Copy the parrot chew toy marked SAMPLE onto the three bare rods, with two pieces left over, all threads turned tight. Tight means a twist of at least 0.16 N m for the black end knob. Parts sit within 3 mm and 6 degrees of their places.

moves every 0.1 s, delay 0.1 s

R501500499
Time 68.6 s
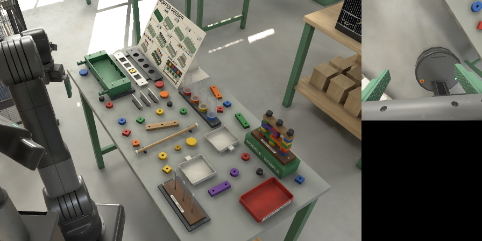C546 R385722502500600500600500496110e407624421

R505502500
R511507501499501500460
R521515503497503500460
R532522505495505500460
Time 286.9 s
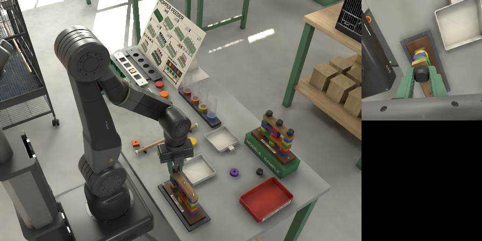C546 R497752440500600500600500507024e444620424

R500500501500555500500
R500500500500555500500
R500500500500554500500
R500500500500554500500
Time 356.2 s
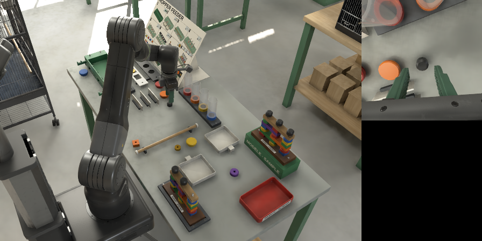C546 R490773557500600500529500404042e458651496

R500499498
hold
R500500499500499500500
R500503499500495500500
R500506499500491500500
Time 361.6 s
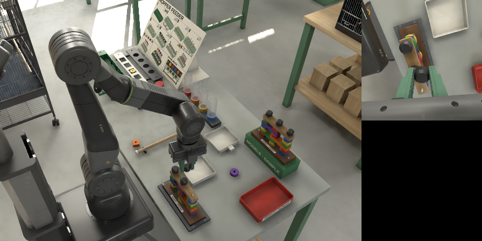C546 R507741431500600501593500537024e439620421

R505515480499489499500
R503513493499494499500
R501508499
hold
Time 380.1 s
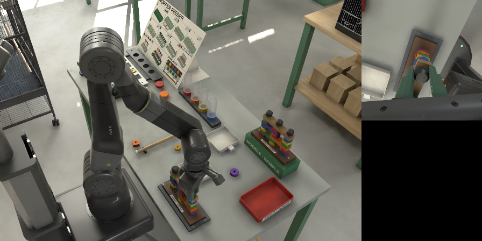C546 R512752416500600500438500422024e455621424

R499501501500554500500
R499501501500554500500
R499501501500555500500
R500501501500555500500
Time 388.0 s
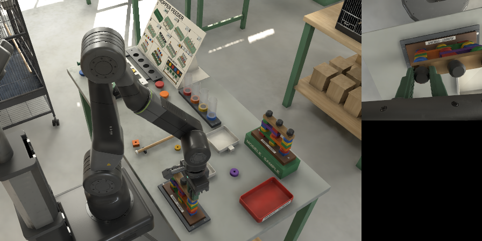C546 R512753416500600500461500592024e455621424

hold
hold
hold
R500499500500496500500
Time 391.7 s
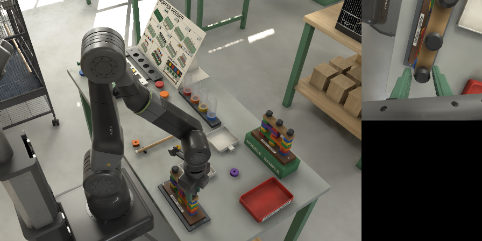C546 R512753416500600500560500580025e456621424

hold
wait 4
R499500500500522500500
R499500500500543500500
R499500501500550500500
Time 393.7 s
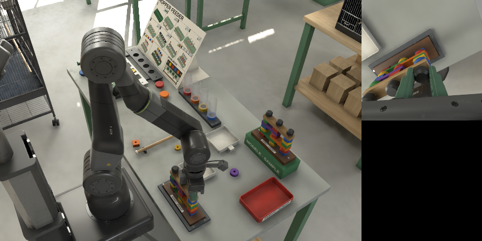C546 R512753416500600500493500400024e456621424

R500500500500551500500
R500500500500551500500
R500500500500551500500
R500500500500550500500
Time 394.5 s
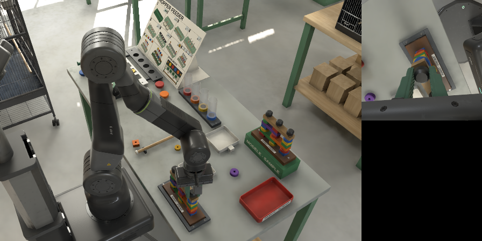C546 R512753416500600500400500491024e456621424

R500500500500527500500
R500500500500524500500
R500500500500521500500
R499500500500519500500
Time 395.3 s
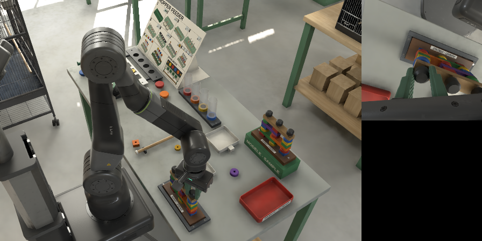C546 R512753416500600500416500555024e456621424

R500500501500504500500
hold
hold
hold
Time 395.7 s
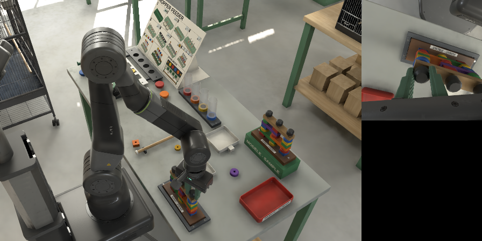C546 R512753416500600500418500558024e456621424

R499500500500502500514
hold
hold
hold
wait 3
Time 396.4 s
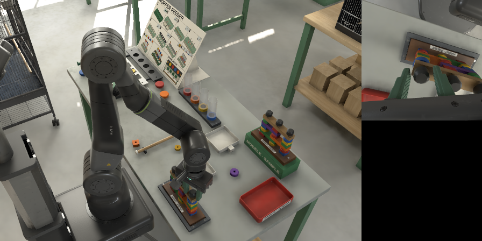C546 R512753416500600500419500559038e456621424

hold
R500490501
R502481501
R508473500
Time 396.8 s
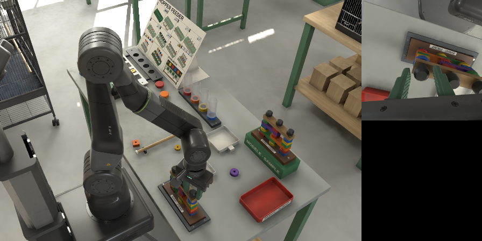C546 R512749416500600500419500559038e451620423

R518470500500500500540
R532475502500500500540
R544483502500500500540
R546487502500500501540
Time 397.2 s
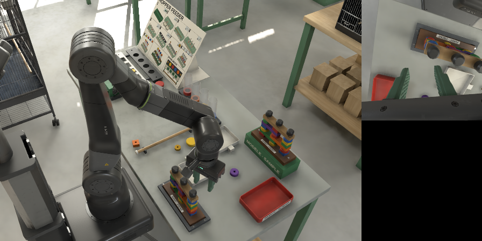C546 R522739416500600500419500559053e450620423

R541489502500500500540
R528492501500500499532
R516495501
R507497501
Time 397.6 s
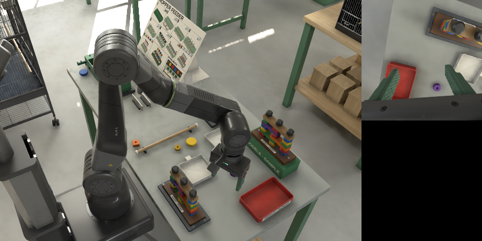C546 R538735417500600500419500559078e462622424

hold
hold
hold
hold
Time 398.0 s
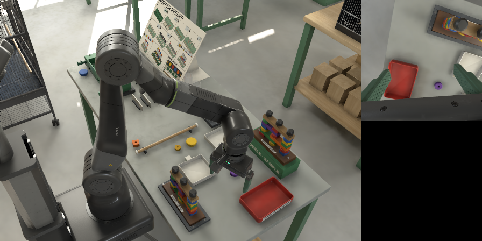C546 R539734417500600500419500559110e463622424

hold
hold
hold
hold
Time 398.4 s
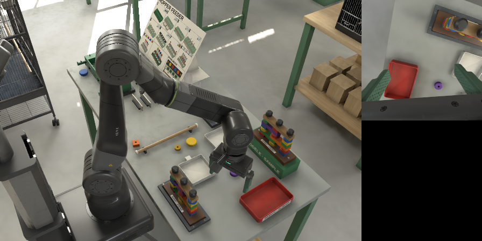C546 R539734417500600500419500559110e463622424

hold
hold
hold
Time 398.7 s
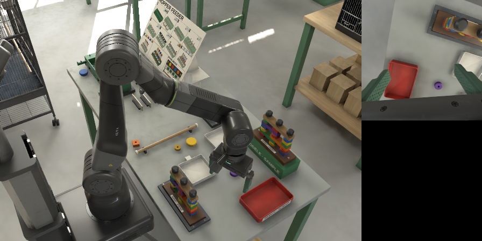C546 R539734417500600500419500559110e463622424

hold
hold
hold
R500499500
hold
hold
R499500500
done
